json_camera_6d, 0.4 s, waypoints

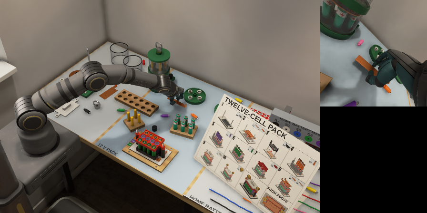R 77 -20 1716, 1 71 71, 69 -52 51, 7, tips 14 25 91, 15 51 91, 5 37 55. Base. Camera 2029, 0 -72 -69
{"arm": {"position": [0.077, -0.020, 1.716], "rotation": [-0.727, -0.480, 0.491, 0.687, -0.517, 0.511], "gripper": 0.007, "thumb": [0.014, 0.025, 0.091], "index": [0.015, 0.051, 0.091], "middle": [0.005, 0.037, 0.055]}, "base": [0.000, 0.000, 0.000]}

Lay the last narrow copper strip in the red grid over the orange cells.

{"arm": {"position": [0.072, -0.047, 1.675], "rotation": [-0.450, -0.622, 0.641, 0.893, -0.320, 0.316], "gripper": 0.000, "thumb": [0.015, 0.031, 0.088], "index": [0.016, 0.046, 0.089], "middle": [0.005, 0.038, 0.054]}, "base": [0.000, 0.000, 0.000]}
